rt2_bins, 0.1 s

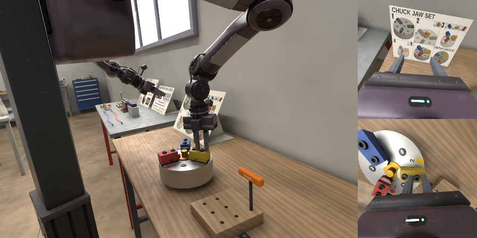R 341 -109 921, 0 0 -100, 37 -93 0, 22. L 540 374 1060, 81 -15 -57, -18 -98 0, 70. Base. Camera -198 -628 1232, 63 73 -26, 74 -67 -10

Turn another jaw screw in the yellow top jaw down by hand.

0 128 128 127 128 128 173 203 128 128 128 128 128 128 93 128 128 128
